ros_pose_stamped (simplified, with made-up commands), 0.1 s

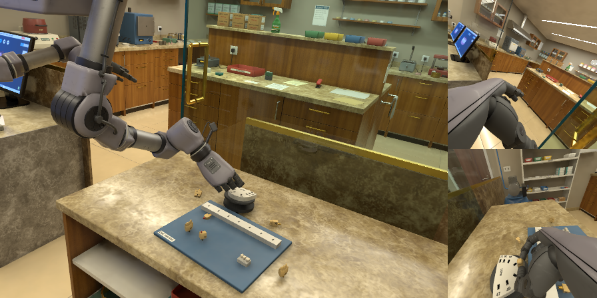R 309 -356 94, 61 -10 -78, -32 -94 -13, 3, tips 16 34 108, 22 58 110, 5 45 65, -12 42 58, -28 39 53. L 422 217 310, 80 -37 -47, -43 -90 -3, 96, tips 15 12 123, 26 -105 124, 5 -106 125, -16 -106 122, -40 -102 103. Base. Camera -473 -778 580, 79 47 -39, 54 -84 9
right_pose: {position: {x: 0.3090, y: -0.3564, z: 0.0944}, orientation: {x: -0.927, y: 0.177, z: -0.330, w: 0.009}}
right_gripper: {position: 0.0026}
right_thumb: {thumb_x: 0.0157, thumb_y: 0.0335, thumb_z: 0.1080}
right_index: {index_x: 0.0218, index_y: 0.0578, index_z: 0.1098}
right_middle: {middle_x: 0.0050, middle_y: 0.0446, middle_z: 0.0649}
right_ring: {ring_x: -0.0117, ring_y: 0.0425, ring_z: 0.0578}
right_little: {little_x: -0.0275, little_y: 0.0394, little_z: 0.0529}
left_pose: {position: {x: 0.4225, y: 0.2166, z: 0.3101}, orientation: {x: 0.836, y: -0.197, z: 0.503, w: 0.101}}
left_gripper: {position: 0.0960}
left_thumb: {thumb_x: 0.0150, thumb_y: 0.0120, thumb_z: 0.1231}
left_index: {index_x: 0.0259, index_y: -0.1054, index_z: 0.1244}
left_middle: {middle_x: 0.0050, middle_y: -0.1062, middle_z: 0.1253}
left_ring: {ring_x: -0.0161, ring_y: -0.1064, ring_z: 0.1217}
left_little: {little_x: -0.0397, little_y: -0.1020, little_z: 0.1032}
base: {forward: 0.0000, left: 0.0000, turn_left: 0.000}

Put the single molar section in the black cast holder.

right_pose: {position: {x: 0.3123, y: -0.3575, z: 0.0957}, orientation: {x: -0.923, y: 0.174, z: -0.343, w: 0.011}}
right_gripper: {position: 0.0000}
right_thumb: {thumb_x: 0.0165, thumb_y: 0.0367, thumb_z: 0.1069}
right_index: {index_x: 0.0218, index_y: 0.0546, index_z: 0.1084}
right_ring: {ring_x: -0.0116, ring_y: 0.0425, ring_z: 0.0579}
right_little: {little_x: -0.0274, little_y: 0.0395, little_z: 0.0529}
left_pose: {position: {x: 0.4225, y: 0.2169, z: 0.3099}, orientation: {x: 0.836, y: -0.197, z: 0.503, w: 0.100}}
base: {forward: -0.0001, left: -0.0001, turn_left: 0.000}
